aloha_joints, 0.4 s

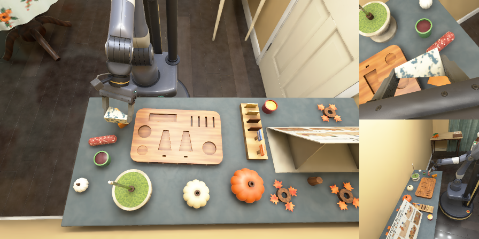R joints -1 -7 107 -15 46 25, 438 -37 142, 56 -18 -81, -29 -96 1, 79. Torso joints 256. Base. Camera 724 166 734, -41 3 -91, 1 100 2
[-0.011, -0.119, 1.860, -0.259, 0.810, 0.428, 0.71, 0.256, 0.000, 0.000, 0.000]

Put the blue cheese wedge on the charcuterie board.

[0.021, -0.101, 1.838, 0.006, 0.775, -0.028, 0.66, 0.256, 0.000, 0.000, 0.000]
